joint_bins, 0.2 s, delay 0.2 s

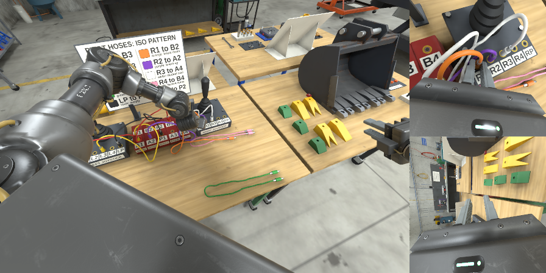R joints 79 65 -88 116 -21 -28 -20, 634 -302 306, 83 35 -44, -20 -56 -81, 27. L joints 83 37 -122 101 -37 -51 -29, 608 299 72, 65 13 -75, 17 -98 -1, 13. Torso joints 804. Base. Head 25 53. Camera 117 31 691, 54 26 -80, 42 -91 0

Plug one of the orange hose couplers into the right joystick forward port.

128 128 128 128 128 128 128 63 128 128 128 128 128 128 128 54 128 128 128 128 128 128
